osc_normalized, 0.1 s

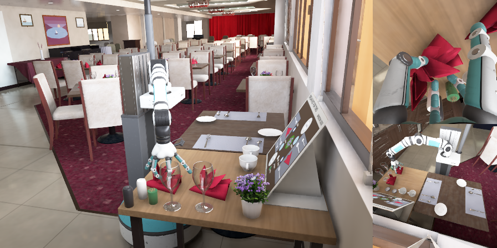R 326 -671 70, 0 0 -100, 1 -100 0, 53, tips 0 -36 146, 100 -32 140, 22 30 146, -18 25 146, -100 -33 139. Base. Camera 759 -1760 659, -28 91 -30, 96 28 -4

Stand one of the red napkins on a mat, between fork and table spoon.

[0.001, 0.001, 0.014, 0.000, 0.000, 0.000, 0.52, 0.000, 0.000, 0.000, -0.009, 0.001, 0.005, 0.000, 0.000, 0.000, 0.000, 0.000, 0.000, 0.000, 0.000, 0.000, 0.000, 0.000, 0.000]
